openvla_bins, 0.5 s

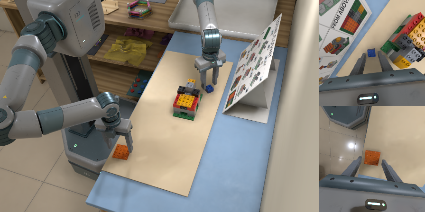R -158 164 1321, 8 65 75, 96 15 -23, 78. L 228 -101 1506, 8 65 76, -89 38 -23, 46. Camera 1142, -8 -65 -76

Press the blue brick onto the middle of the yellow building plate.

128 127 128 128 128 128 156 130 138 140 128 128 128 92
